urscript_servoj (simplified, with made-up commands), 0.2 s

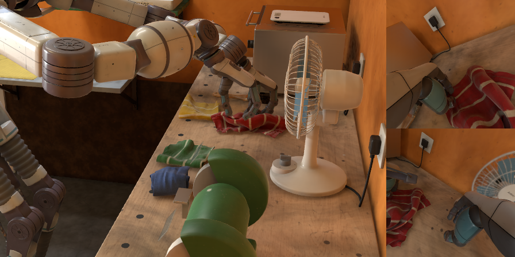R joints 104 37 -87 99 48 -73 69, 813 -82 977, -1 0 -100, 100 -4 -1, 32, tips 21 32 153, 30 84 154, 6 84 154. L joints 86 33 -71 85 32 -83 79, 870 177 869, 0 -2 -100, -87 -49 1, 8, tips 23 -47 150, 29 -74 153, 6 -77 153. Torso joints 477. Base. Camera 956 -1598 1614, -16 89 -42, 98 18 1
right: servoj([1.8089, 0.6485, -1.5171, 1.7299, 0.8389, -1.2819, 1.2129])
right: rq_move(187)
right: set_thumb([0.021, 0.032, 0.153])
right: set_index([0.030, 0.084, 0.154])
right: set_middle([0.006, 0.084, 0.154])
left: servoj([1.4998, 0.5830, -1.2418, 1.4844, 0.5543, -1.4405, 1.3869])
left: rq_move(238)
left: set_thumb([0.023, -0.047, 0.150])
left: set_index([0.029, -0.074, 0.153])
left: set_middle([0.006, -0.077, 0.153])
set_torso([0.477])
set_base([0.000, 0.000, 0.0000])

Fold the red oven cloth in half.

right: servoj([1.8088, 0.6480, -1.5172, 1.7288, 0.8391, -1.2816, 1.2124])
left: servoj([1.4995, 0.5824, -1.2415, 1.4826, 0.5558, -1.4396, 1.3858])
left: rq_move(217)
left: set_thumb([0.022, -0.039, 0.153])
left: set_index([0.029, -0.079, 0.155])
left: set_middle([0.006, -0.077, 0.154])
set_base([0.000, 0.000, 0.0001])
